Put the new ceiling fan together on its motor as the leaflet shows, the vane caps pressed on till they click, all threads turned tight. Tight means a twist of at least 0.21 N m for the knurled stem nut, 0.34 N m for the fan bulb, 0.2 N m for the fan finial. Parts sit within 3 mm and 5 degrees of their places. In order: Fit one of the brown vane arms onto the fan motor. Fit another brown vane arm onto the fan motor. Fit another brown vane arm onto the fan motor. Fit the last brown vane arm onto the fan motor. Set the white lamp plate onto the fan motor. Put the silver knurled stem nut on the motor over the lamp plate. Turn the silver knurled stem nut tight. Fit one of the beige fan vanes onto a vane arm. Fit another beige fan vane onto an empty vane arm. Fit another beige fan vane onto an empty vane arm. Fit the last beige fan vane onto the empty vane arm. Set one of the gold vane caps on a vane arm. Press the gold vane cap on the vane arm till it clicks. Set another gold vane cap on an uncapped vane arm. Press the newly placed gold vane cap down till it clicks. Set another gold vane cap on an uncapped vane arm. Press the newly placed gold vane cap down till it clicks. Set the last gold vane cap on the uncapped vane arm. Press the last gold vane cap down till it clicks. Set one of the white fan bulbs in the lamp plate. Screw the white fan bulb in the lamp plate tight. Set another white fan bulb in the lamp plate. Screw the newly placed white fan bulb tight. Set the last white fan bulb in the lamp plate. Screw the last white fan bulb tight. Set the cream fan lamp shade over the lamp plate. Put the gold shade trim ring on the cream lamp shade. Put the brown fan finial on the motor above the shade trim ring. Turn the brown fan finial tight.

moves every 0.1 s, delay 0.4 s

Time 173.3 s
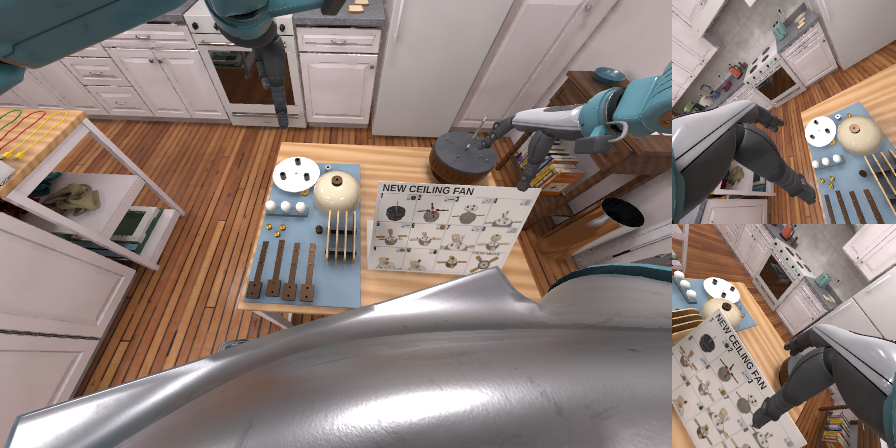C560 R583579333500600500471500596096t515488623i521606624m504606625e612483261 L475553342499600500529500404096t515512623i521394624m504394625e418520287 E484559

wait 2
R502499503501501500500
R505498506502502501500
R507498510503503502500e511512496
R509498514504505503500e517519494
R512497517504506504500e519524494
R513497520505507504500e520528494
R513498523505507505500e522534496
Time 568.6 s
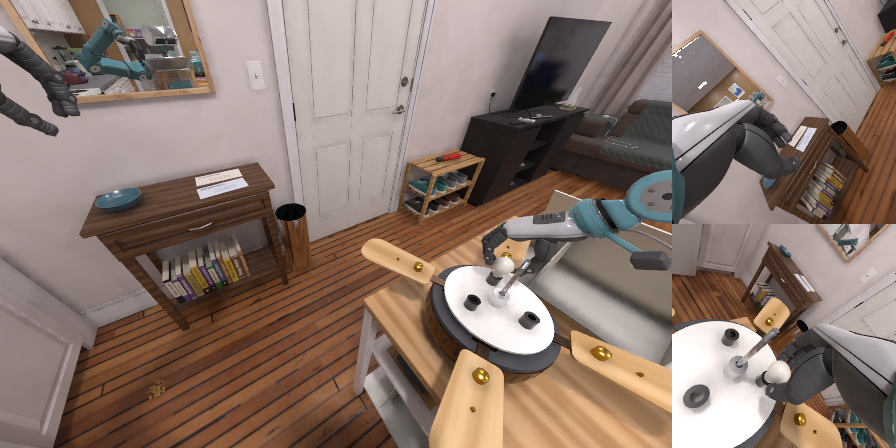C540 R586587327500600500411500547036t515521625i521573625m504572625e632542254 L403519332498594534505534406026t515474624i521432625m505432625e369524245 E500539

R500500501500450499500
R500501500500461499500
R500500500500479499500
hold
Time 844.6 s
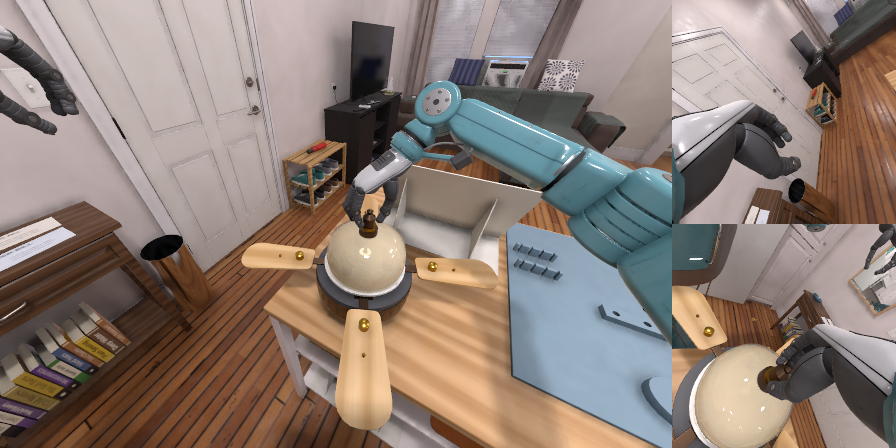C540 R517570341499600500407499464028t516526624i521568626m504568625e580538300 L403519332498594534505534406026t515474624i521432625m505432625e370524245 E500539

Rt500505500i500494500m500495500
Ri500494500
Rt499505500i500494500
Rt499504500i500499499m500501500
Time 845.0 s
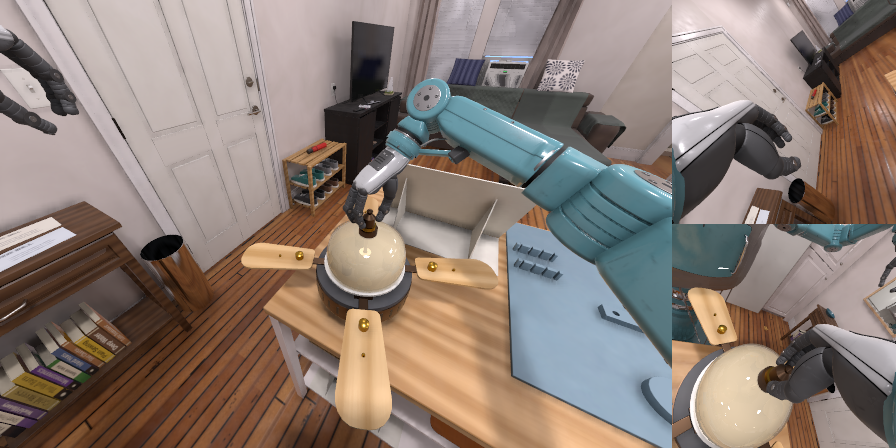C540 R517570341500600499409499458028t516526624i521568626m504568625e579538300 L403519332498594534505534406026t515474624i521432625m505432625e369524245 E500539

R500500501500501500500t500505498i500494498m500498499
Rt501513496i500490496m500496498
R500500500500509500500t502519493i499484495m500492497
R500500500500522500500t501517495i499486496m500493498
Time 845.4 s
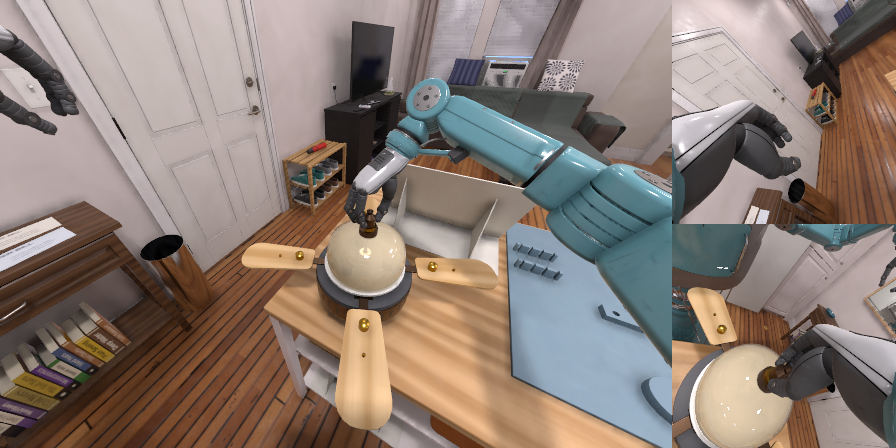C540 R517570341500600499409500458020t515529625i521564626m504565625e579538300 L403519332498594534505534406026t515474624i521432625m505432625e370524245 E500539

R500500500500537500500m500494498e536498487
R500500500500548500500t502519493i499486495
R500500500500553500500
R500500501500552500500
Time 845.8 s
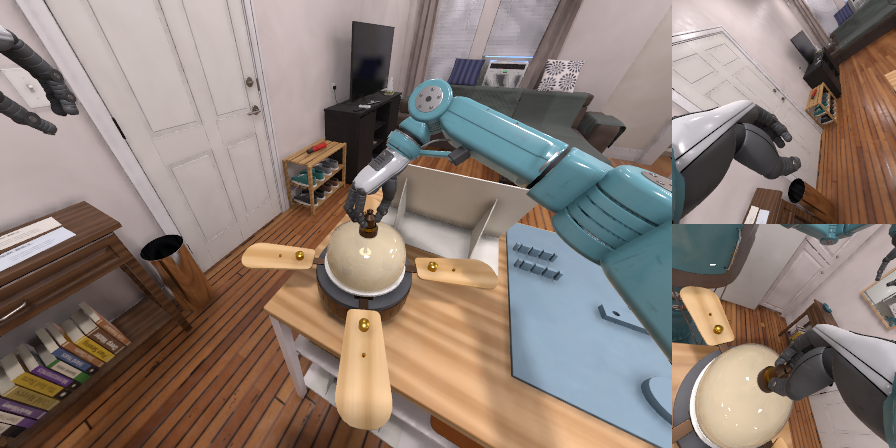C540 R517570341500600499404500473017t515531624i521563625m504564625e584538299 L403519332498594534505534406026t515474624i521432625m505432625e370524245 E500539

R500500501500550500500
R500500500500550500500e504478494
R500500500500550500500
R500500500500553500500
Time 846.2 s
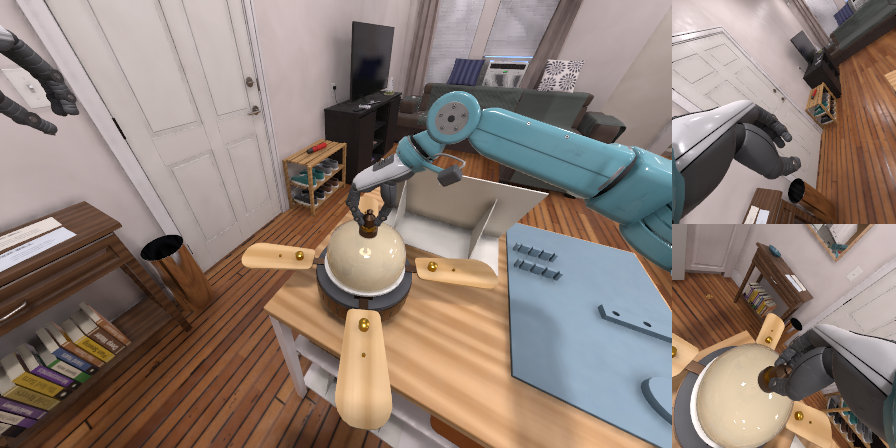C540 R517570341501600499406501535017t515531624i522562625m504564625e595536294 L403519332498594534505534406026t515474624i521432625m505432625e369524245 E500539

R500500501500556500500
R500500501500557500500
R500500501500556500500
R501500501500548500500
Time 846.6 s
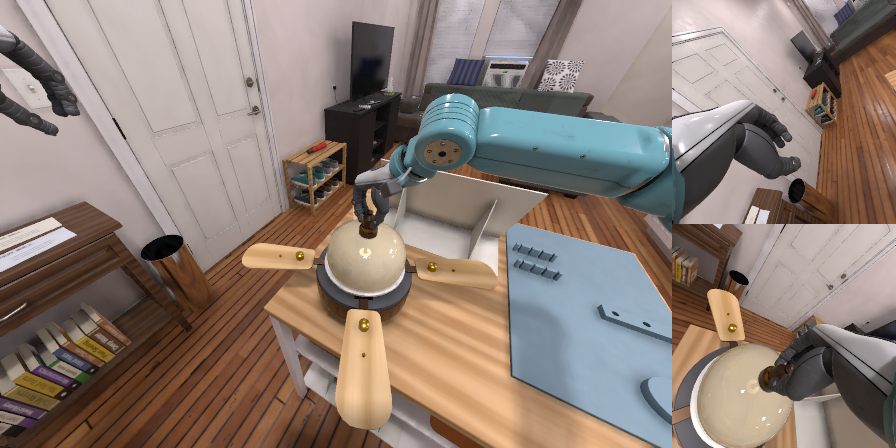C540 R517571341500600499463501593017t515532624i522563625m504564625e595526293 L403519332498594534505534406026t515474624i521432625m505432625e369524245 E500539

R501500500500538500500e464493507
R501500500500534499500e468489503
R501500500500531499500e470486500 Le500500500
R501500500500519500500
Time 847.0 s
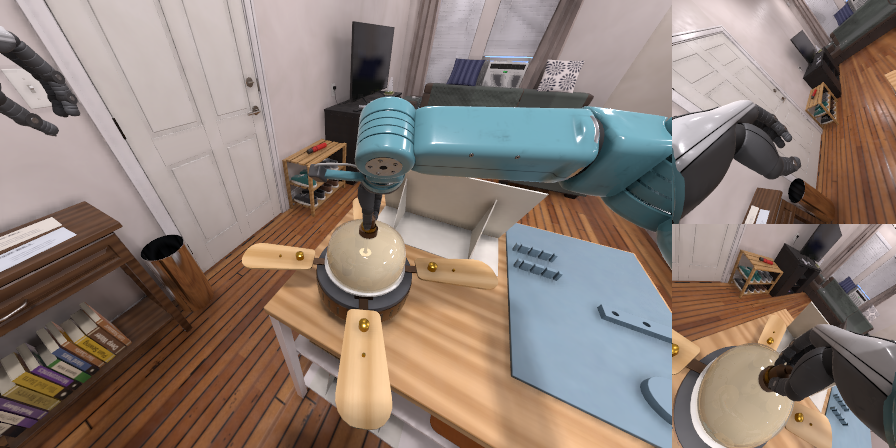C540 R516571341499600500532501595017t515531624i522562625m504563625e582522297 L403519332498594534505534406026t515474624i521432625m505432625e370524245 E500539

R501499499500507500500
hold
hold
R500500500500500500500
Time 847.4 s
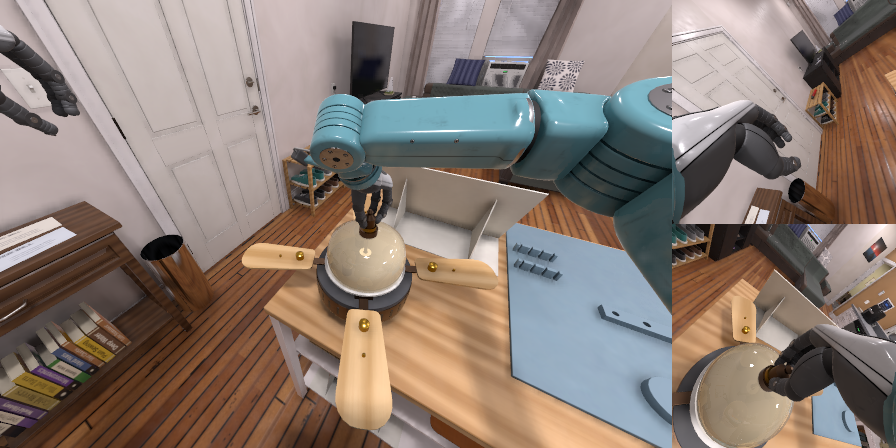C540 R517571342500600500573500569017t515531624i522562625m504563625e567518299 L403519332498594534505534406026t515474624i521432625m505432625e370524245 E500539

hold
Rt504519494
hold
Rt504516495i498488496
Rt501507498i499495498m500498499
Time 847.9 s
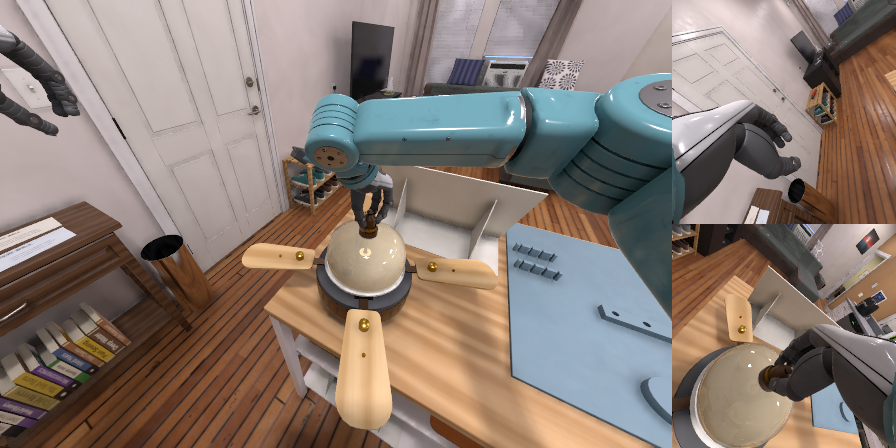C540 R516571342500600500574500568017t515531624i522562625m504563625e566518299 L403519332498594534505534406026t515474624i521432625m505432625e369524245 E500539

R501499499t499500500i500501500m500501500e501495498
Rt500499500e499491497
R501500500499499500500t500499500i500501500m500502500
R501500500499489500500t500498500i500502500m500503500
R500500499500476501500t499498500i500503500m500503500e520495496
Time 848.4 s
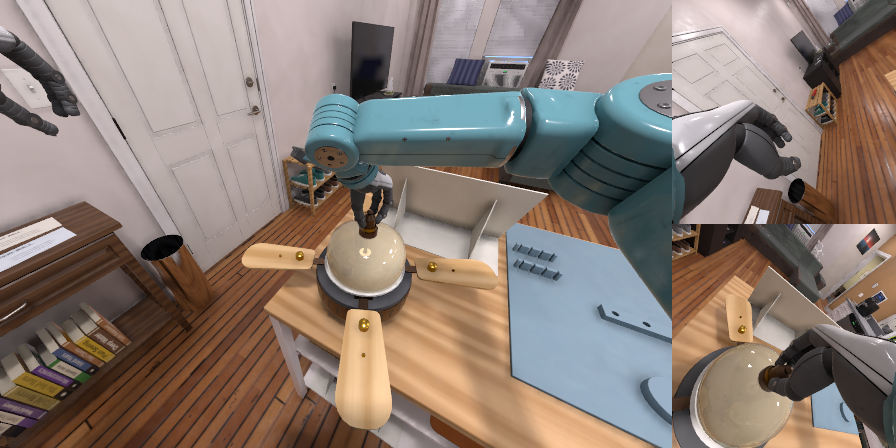C540 R517571341500600500573500568018t515530624i522563625m504564625e566517298 L403519332498594534505534406026t515474624i521432625m505432625e369524244 E500539

R500500499500463501500t499498500m500502500
R500500499500454501500
R501500500500449500500t500499500i500501500
R501500500500448500500m500501500
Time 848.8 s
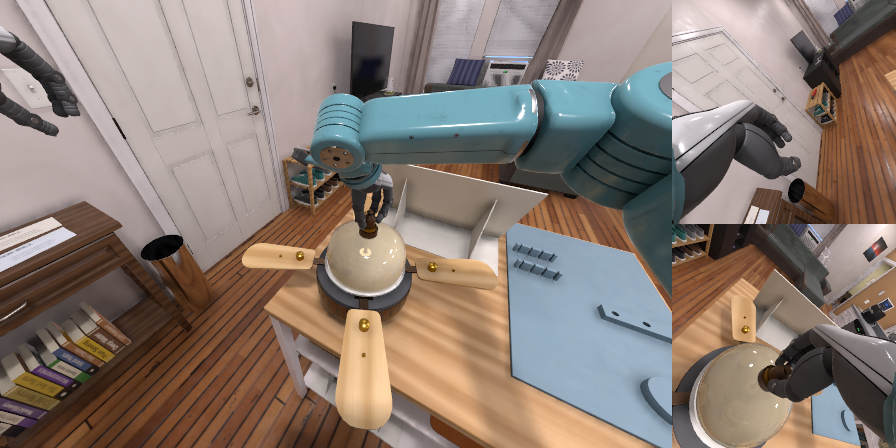C540 R517571341500600499561501579024t515528624i522566625m504567625e570515297 L403519332498594534505534406026t515474624i521432625m505432625e370524244 E500539

R500499500500454501500t501499500i499501500
R500499500501464501500
R500500500501478501500
R500500500500491500500t500499500
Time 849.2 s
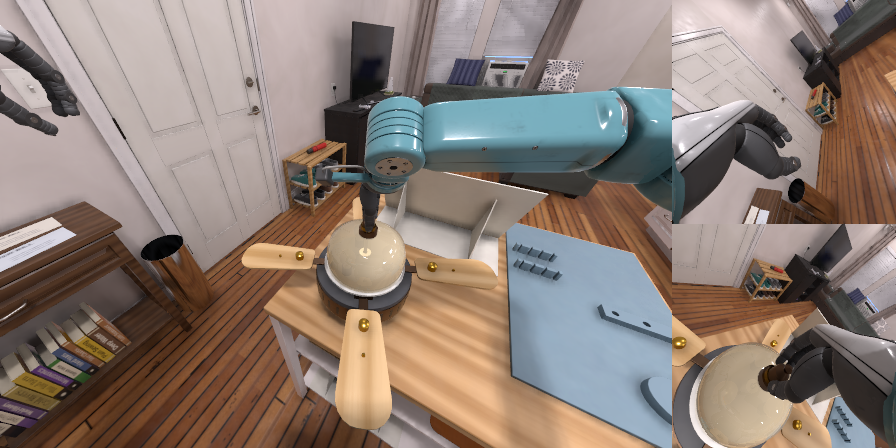C540 R517571341500600499494501600026t515527624i522568625m504567625e588518294 L403519332498594534505534406026t515474624i521432625m505432625e369524245 E500539

hold
hold
Rt500501500i500498500m500499500
Rt500504500i500495500m500496500
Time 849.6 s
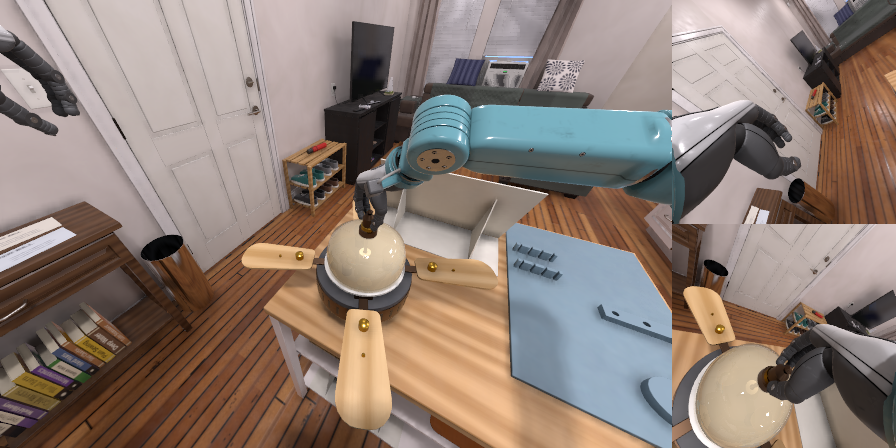C540 R517570341500600500459500591028t515526624i521568625m504568625e595523292 L403519332498594534505534406026t515474624i521432625m505432625e369524245 E500539

Ri500495500
Rt500504500i500494500m500496500
Rt500499500i500499499m500496500
R501501500500501500500m500496500
Ri500500499m500496500
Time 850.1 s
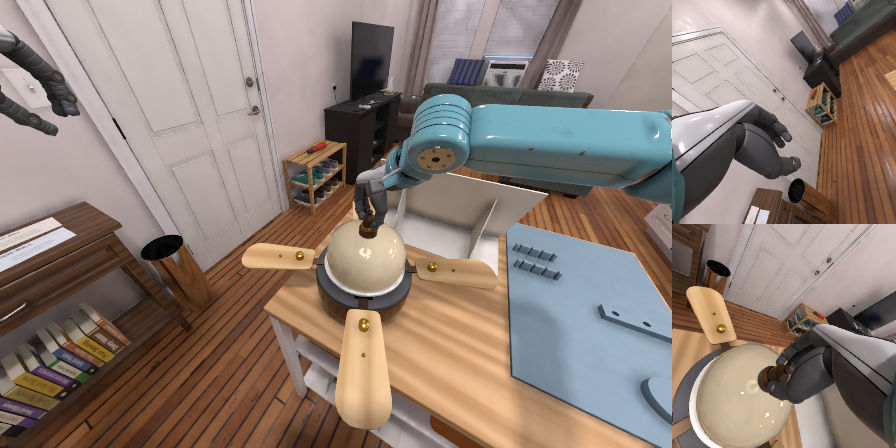C540 R517570341500600500459500591024t515527624i521566626m504566625e595523292 L403519332498594534505534406026t515474624i521432625m505432625e369524245 E500539

Rt500505499i500496499m501499499
R500500499t501516496i499489497m501496498
Rt502522493i499485495m501494497
hold
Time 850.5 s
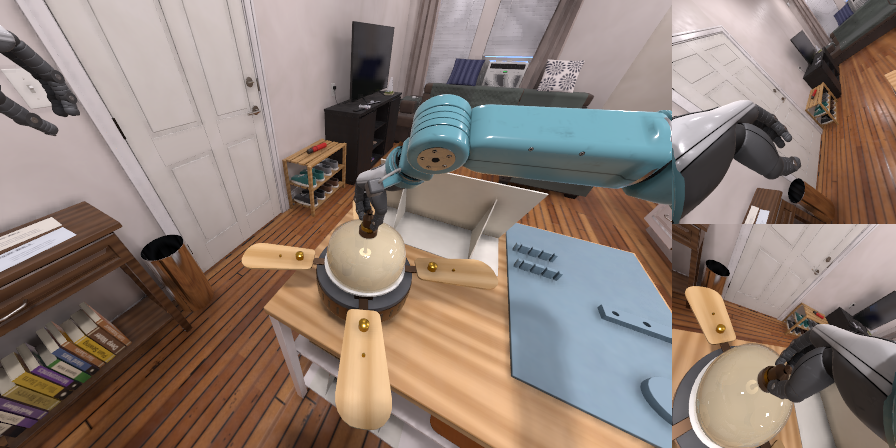C540 R517570341500600500460500592021t515527624i521565625m504562625e595523292 L403519332498594534505534406026t515474624i521432625m505432625e369524245 E500539

R500499500500502500500
R500499500500507500500m500493497
R500499500500513500500
R500499500500517500500t503520493i499485495
R500499500500518500500t503518494e487492504
R500499500500516500500t504520493
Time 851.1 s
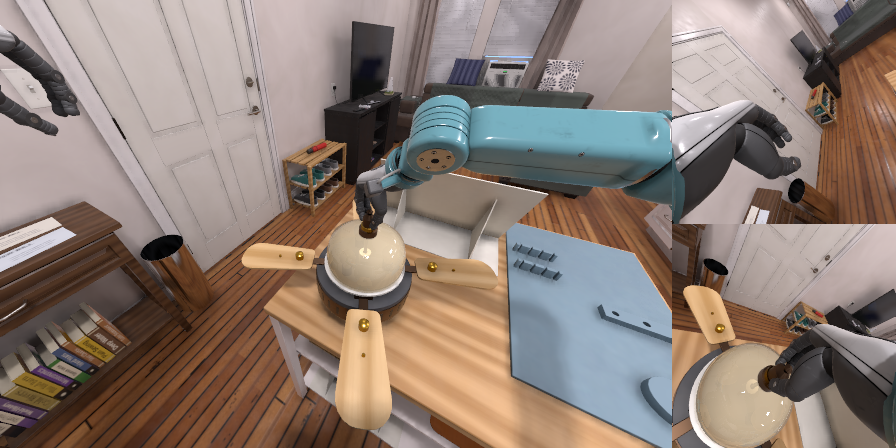C540 R517570341500600500464500593017t514531624i521564625m504562625e595522292 L403519332498594534505534406026t515474624i521432625m505432625e369524245 E500539

R500499500500514500500t505523492i499483494m500492497
R500500500500513500500t505526490i499481493m501491496
R500500500500512500500t506528489i499480493m501490496
R500499500500512500500i499481493
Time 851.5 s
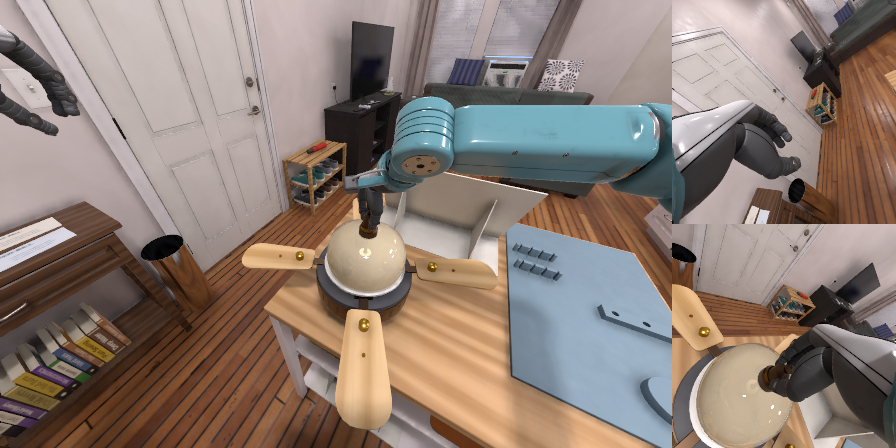C540 R517571341500600500488500599017t514531624i521563625m504562625e590520293 L403519332498594534505534406026t515474624i521432625m505432625e369524245 E500539

R500499500500512500500e489494502
R500500500500512500500
R500500500500512500500
R500500500499512500500
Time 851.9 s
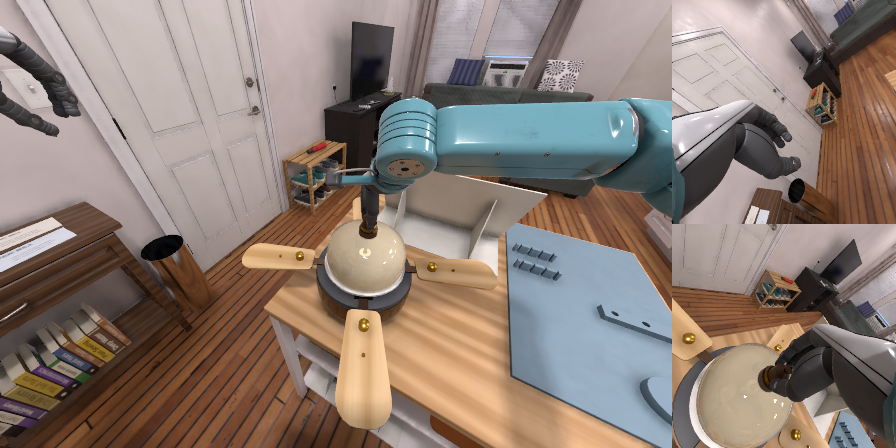C540 R517571341499600500503500600017t513531624i522562625m504562625e587519294 L403519332498594534505534406026t515474624i521432625m505432625e369524245 E500539

R500500500499512499500t509528489
R500500500500512499500
R500500500500512500500
R500500500500509500500
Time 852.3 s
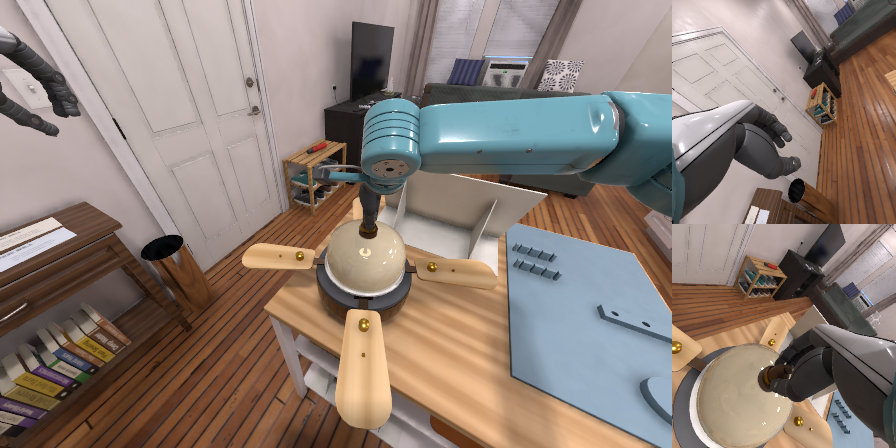C540 R517571341499600500523501597016t512531624i522562625m505562625e582518296 L403519332498594534505534406026t515474624i521432625m505432625e369524245 E500539

R500500500500506500500t510529488m500490496
R500500500500504500500
R500500499500504500500
R500500500500505500500
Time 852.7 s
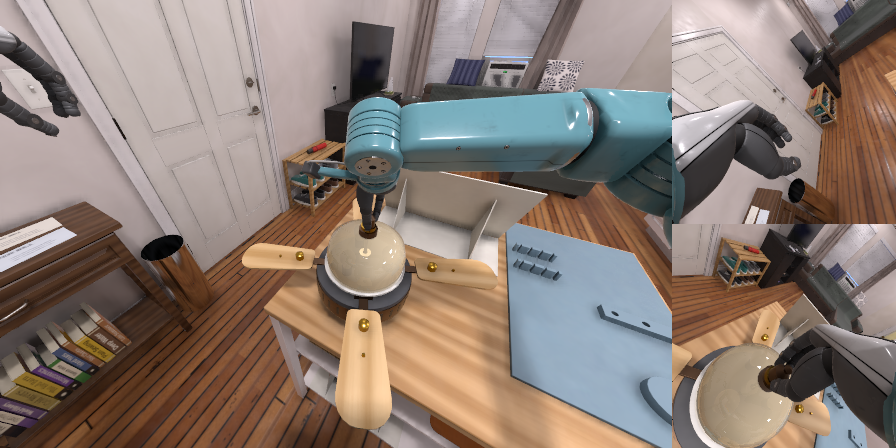C540 R517571341500600500538501593017t512530624i522562625m505562625e578517297 L403519332498594534505534406026t515474624i521432625m505432625e369524245 E500539

R500500500500505500500t511529488
R500500500500504500500
R501500500500504500500
R501500499500505500500t505527489m500489495
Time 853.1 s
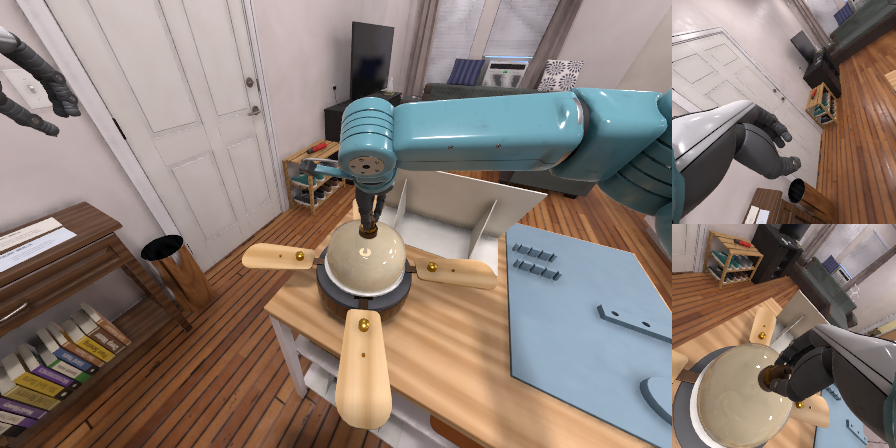C540 R517571341500600500543500590017t512530624i522562625m504562625e576517297 L403519332498594534505534406026t515474624i521432625m505432625e369524245 E500539

R501500499500505500500e495497500
R501500499499504500500e495497500
R501500499499504500500e496498500
R501500499500505500500
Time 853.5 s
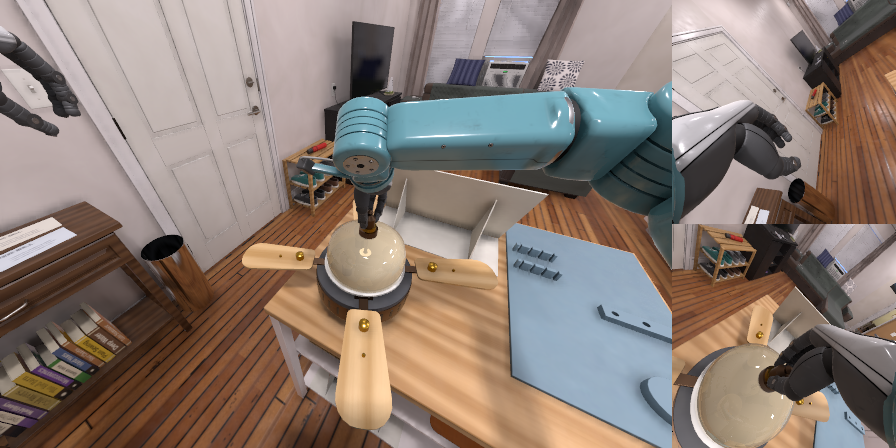C540 R516571342499600500548500587015t518532624i522561625m504563625e575517297 L403519332498594534505534406026t515474624i521432625m505432625e370524244 E500539

R501499499500505500500
R501499499500505500500
R501500499500504500500
R501500499500504500500
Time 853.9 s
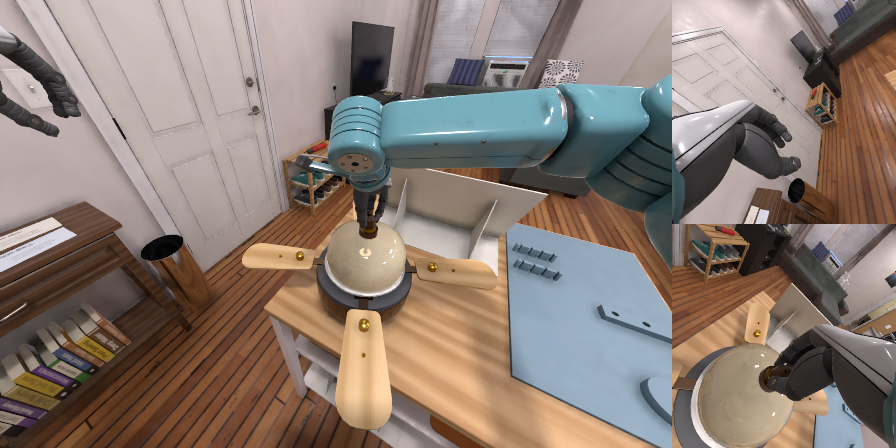C540 R516571342499600500553500585015t517532624i522561625m504563625e573516297 L403519332498594534505534406026t515474624i521432625m505432625e370524244 E500539

R501500499499505500500
R501500499499505500500
R501500499500505500500t504526489
R502500499500505500500
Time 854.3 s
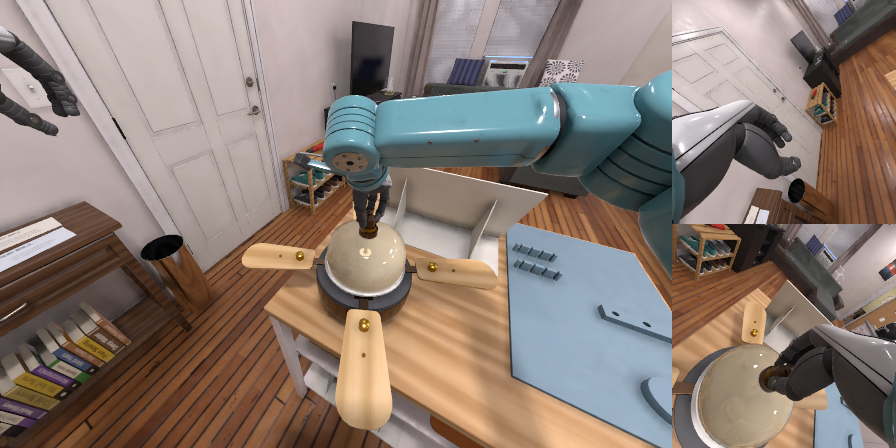C540 R516571342499600500558500582015t517532624i522561625m504563625e571516297 L403519332498594534505534406026t515474624i521432625m505432625e370524244 E500539

R502500499500505499500
R501500499500505499500
R502499498500504500500
hold
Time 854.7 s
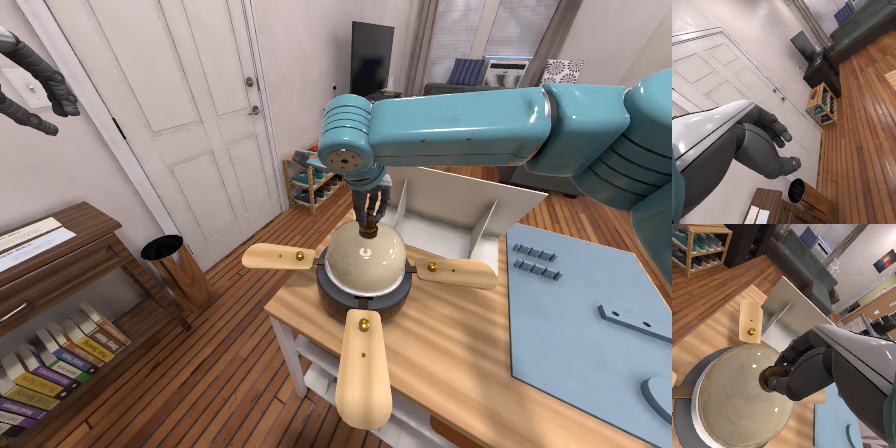C540 R516571342499600500563501578015t516532624i522561625m504563625e570516298 L403519332498594534505534406026t515474624i521432625m505432625e370524244 E500539

hold
hold
R502500499499501500500
hold
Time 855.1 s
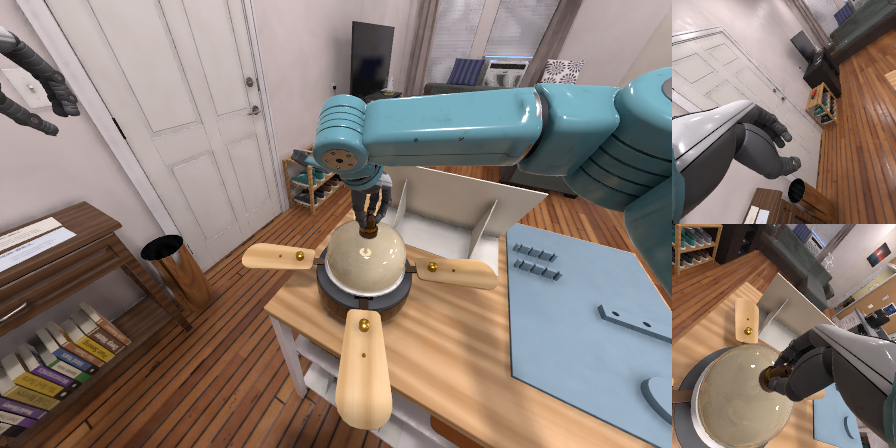C540 R516571342500600500566500575015t516532623i522561625m503563625e569516298 L403519332498594534505534406026t515474624i521432625m505432625e370524244 E500539

hold
hold
R501500500500500500500
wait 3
R500500500500500500500
hold
hold
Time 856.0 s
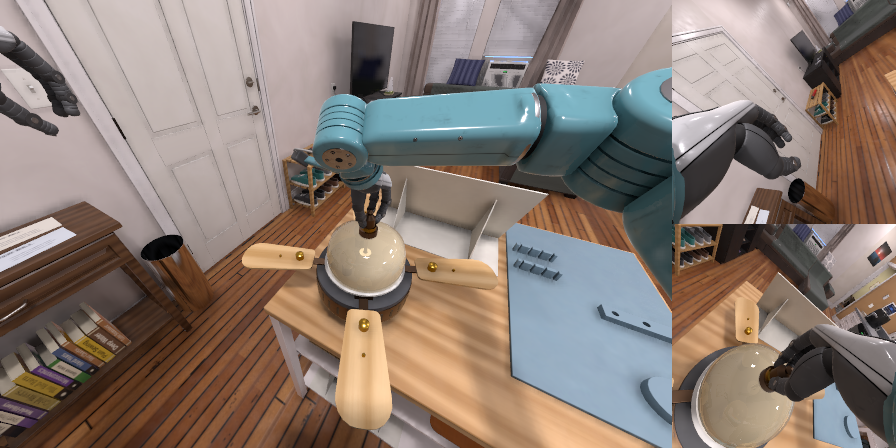C540 R516571342500600500566500575015t515532623i522560625m503563625e568517298 L403519332498594534505534406026t515474624i521432625m505432625e369524245 E500539

hold
R501500499500501500500t504519494i498488496m501491497
R502499498t501506499i499497499m500497499
Rt500499500i500501500m500501500
R502500499499499500500t500499500i500501500m500501500
R501500498499489500500t500499500i500502500m500502500
R501500499500476500500t500498500i500502500m500503500
R501500499500462500500t500497499i500503499m500504499
R501500499500453500500t500496499e542503490
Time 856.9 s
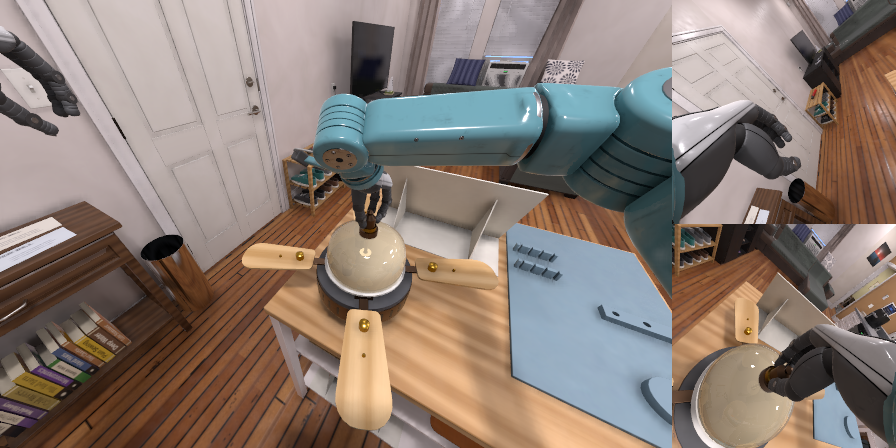C540 R517570342500600500566500575020t515529624i522563625m503565625e569517298 L403519332498594534505534406026t515474624i521432625m505432625e370524244 E500539

R500500499500451501500m500501500
R500500500500453501500t500499500
R501500500501460501500
R501500500501470500500i500500501
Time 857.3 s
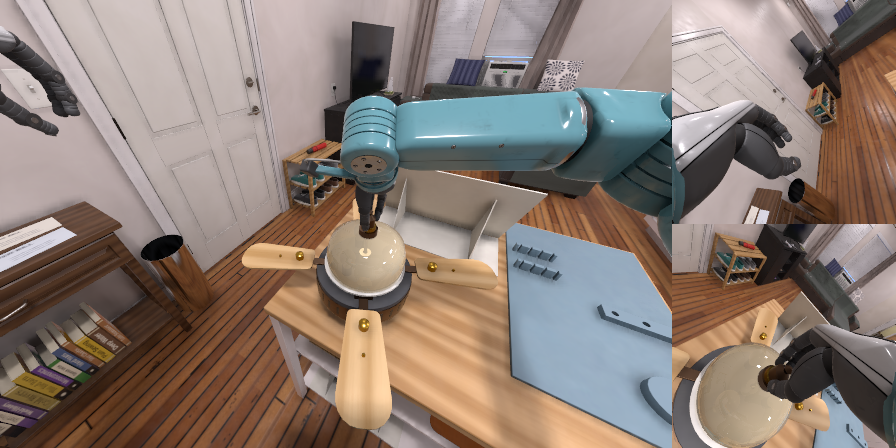C540 R517571341500600499530501595025t515527624i522565625m503568625e577517297 L403519332498594534505534406026t515474624i521432625m505432625e369524245 E500539

R500499500500484500500t500500501i499501501e510504496
Rm501500500
R500500500500499500500i499501500
hold
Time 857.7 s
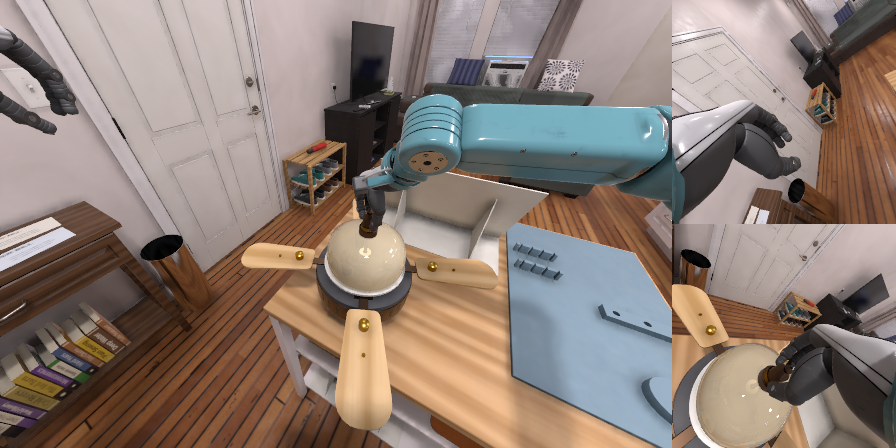C540 R517570341500600500464500593027t515525623i522567624m503568625e595522292 L403519332498594534505534406026t515474624i521432625m505432625e369524245 E500539

Ri500501500
Rt500502500i500498500m500497500
Rt500505500i500496500m500495500
Rm500495500
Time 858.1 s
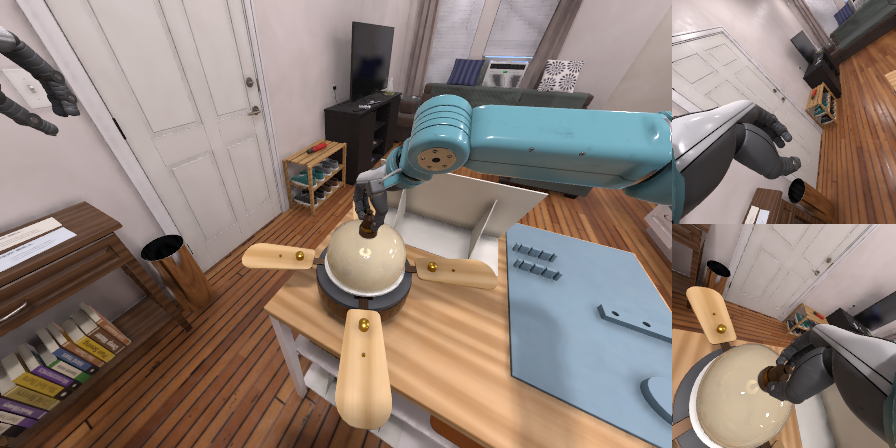C540 R517570341500600500459500591028t515525624i521568625m504568625e596523292 L403519332498594534505534406026t515474624i521432625m505432625e369524245 E500539

Rt500504500i500496500m500495500
Rt500499500i500501500m500495500
R500500500500501500500t500501500i500499500m500499500
Rt501513496i499492497m500497498
Rt502525491i499484495m500493496
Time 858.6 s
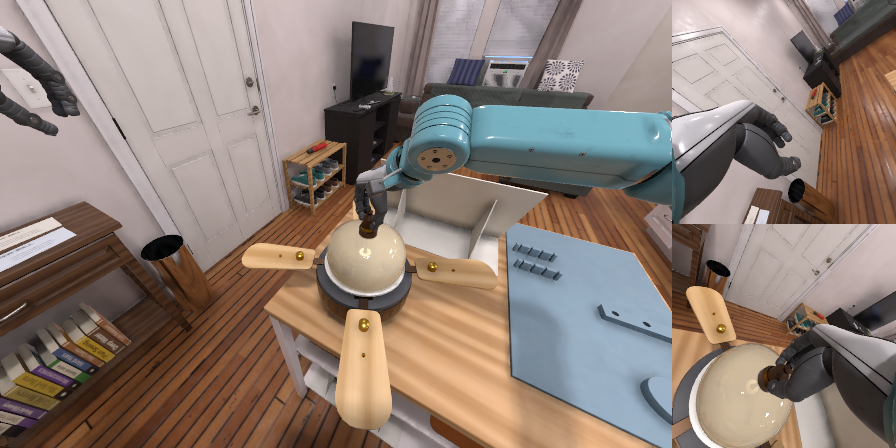C540 R517570341500600500459500591021t515528624i521565625m504563625e596523292 L403519332498594534505534406026t515474624i521432625m505432625e369524245 E500539

Rt502524492i499486495
R500500500i499486495
Rm501492497
Ri500485495
R500500500500502500500t503523492i500485495
